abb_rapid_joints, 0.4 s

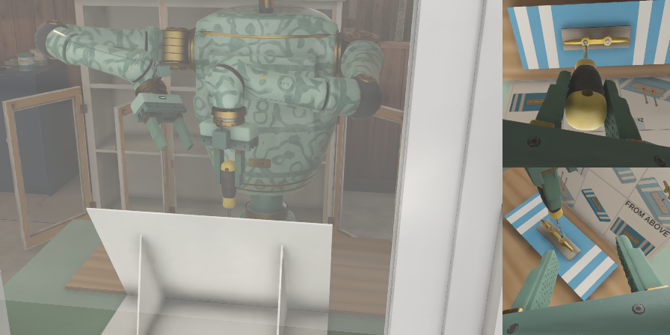R joints 113 65 -112 139 -135 47 -161, 435 -141 291, 55 52 -65, 79 -58 20, 60. L joints 86 6 -75 80 123 -127 -79, 482 -13 236, 0 0 -100, 26 96 0, 33. Torso joints 374. Base. Camera 1629 221 681, -93 -15 -34, -16 99 0
T_ROB_R: MoveAbsJ [113.5,64.7,-111.7,138.6,-135.0,47.3,-161.2], vmax, fine, tool0;
T_ROB_R: g_MoveTo 59.9;
T_ROB_L: MoveAbsJ [86.2,6.0,-75.3,79.7,123.3,-126.8,-79.0], vmax, fine, tool0;
T_ROB_L: g_MoveTo 32.6;
Set_torso [374.5];
Set_base [0.0,0.0,0.0];

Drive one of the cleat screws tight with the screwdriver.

T_ROB_R: MoveAbsJ [113.3,64.6,-111.8,138.5,-135.3,47.2,-161.1], vmax, fine, tool0;
T_ROB_L: MoveAbsJ [92.3,7.1,-84.0,80.0,125.0,-116.8,-31.5], vmax, fine, tool0;
T_ROB_L: g_MoveTo 22.9;
Set_torso [375.6];
